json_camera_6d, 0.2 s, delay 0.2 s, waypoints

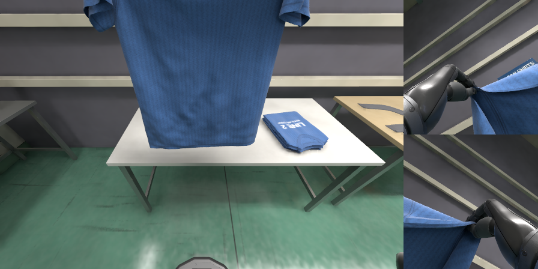R 206 -437 262, -16 -37 92, -6 -92 -38, 0, tips 12 45 123, 22 50 126, 2 52 127, -12 47 122, -28 49 109. L -214 -435 263, 16 -36 92, -6 92 38, 0, tips 17 -45 125, 23 -55 127, 7 -51 126, -13 -47 122, -27 -49 110. Base. Head 0 42. Camera 684, 0 -74 -67
{"right": {"position": [0.206, -0.437, 0.262], "rotation": [-0.984, 0.120, -0.128, -0.063, -0.923, -0.380], "gripper": 0.000, "thumb": [0.012, 0.045, 0.123], "index": [0.022, 0.050, 0.126], "middle": [0.002, 0.052, 0.127], "ring": [-0.012, 0.047, 0.122], "little": [-0.028, 0.049, 0.109]}, "left": {"position": [-0.214, -0.435, 0.263], "rotation": [0.985, 0.115, -0.126, -0.060, 0.925, 0.375], "gripper": 0.000, "thumb": [0.017, -0.045, 0.125], "index": [0.023, -0.055, 0.127], "middle": [0.007, -0.051, 0.126], "ring": [-0.013, -0.047, 0.122], "little": [-0.027, -0.049, 0.110]}, "base": [0.000, 0.000, 0.000], "head": [0.001, 0.732]}

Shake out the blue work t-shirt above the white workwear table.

{"right": {"position": [0.204, -0.438, 0.264], "rotation": [-0.985, 0.120, -0.122, -0.066, -0.923, -0.379], "gripper": 0.000, "thumb": [0.021, 0.082, 0.099], "index": [0.018, 0.025, 0.112], "middle": [0.005, 0.035, 0.118], "ring": [-0.012, 0.047, 0.122], "little": [-0.028, 0.049, 0.109]}, "left": {"position": [-0.216, -0.436, 0.265], "rotation": [0.986, 0.110, -0.128, -0.054, 0.925, 0.375], "gripper": 0.000, "thumb": [0.021, -0.087, 0.099], "index": [0.018, -0.027, 0.113], "middle": [0.005, -0.039, 0.119], "ring": [-0.013, -0.047, 0.122], "little": [-0.028, -0.050, 0.110]}, "base": [0.001, 0.000, 0.000], "head": [0.002, 0.734]}
